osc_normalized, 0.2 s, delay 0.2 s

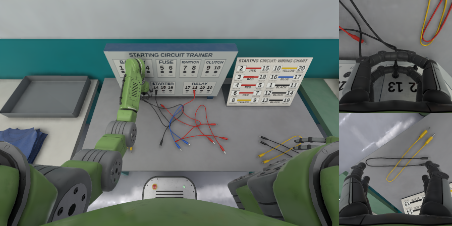R 250 -646 980, 7 -3 -100, 49 87 0, 126, tips 18 -74 147, 18 74 147, -18 74 147, -18 -74 147. L 615 157 902, 9 0 -100, 0 100 0, 0, tips 19 7 130, 18 -3 128, -18 -9 132, -18 11 132. Base. Head 0 60. Camera 94 -2 1597, 50 0 -87, 0 -100 0

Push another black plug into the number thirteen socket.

[0.000, 0.000, 0.000, 0.000, 0.000, 0.000, -1.00, 0.000, 0.000, 0.000, 0.000, 0.000, 0.000, 0.000, 0.000, 0.000, 0.000, 0.000, 0.000, 0.000, 0.000, 0.000, 0.000, 0.000, 0.000, 1.00, 0.000, 0.000, 0.000, 0.000, 0.000, 0.000, 0.000, 0.000, 0.000, 0.000, 0.000, 0.000, 0.000, 0.000, 0.000, 0.000, 0.000]
